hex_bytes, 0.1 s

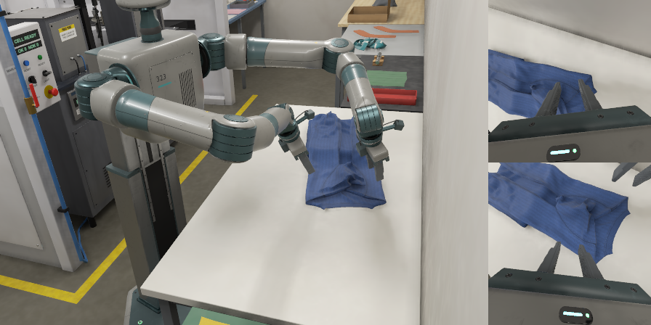R 163 756 1317, 36 86 35, 24 27 -93, 45. L 377 756 1248, 24 90 37, 24 32 -92, 45. Base. Camera 1687, -4 49 87, 100 7 0

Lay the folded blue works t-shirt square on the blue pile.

7E383280785881D72AA5880581381C845826721A56800800800
